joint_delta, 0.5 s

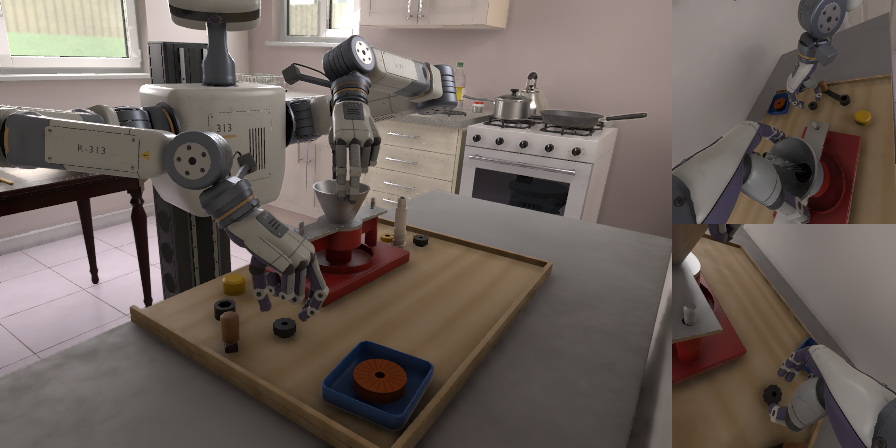R joints 111 61 -110 108 90 -50 16, 560 -228 888, -1 1 -100, 84 54 0, 41, tips 15 19 124, 23 75 126, 6 74 125, -10 40 66, -21 39 60. L joints 107 27 -81 113 83 -76 54, 463 -28 1002, -3 -2 -100, -80 60 1, 96, tips 15 12 123, 24 -105 125, 6 -106 126, -10 -42 59, -22 -41 53. Torso joints 544. Base. Camera 1004 -589 1210, -66 67 -34, 70 71 3

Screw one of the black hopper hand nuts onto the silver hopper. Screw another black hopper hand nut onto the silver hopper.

R500499500500500499501501t501500501i500500500m500501500r500500500l500500500 L520561530503541465472472t500480501i500518501m500518500r500501507l501502506 B500500500
